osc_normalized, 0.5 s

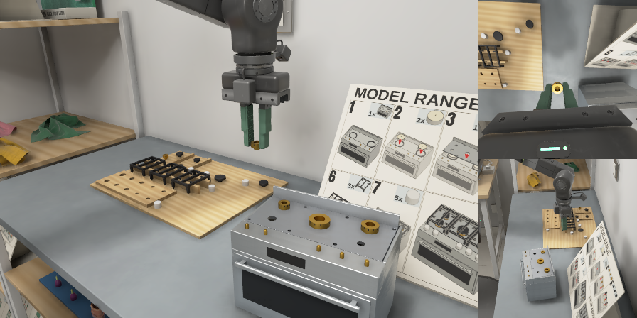R 572 -344 180, 0 0 -100, -5 -100 0, 21. Base. Camera 5 -650 393, 80 49 -36, 51 -86 -4

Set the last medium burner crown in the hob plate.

[-0.596, -0.397, -0.005, 0.000, 0.000, 0.000, 0.79, 0.000, 0.000, 0.000]
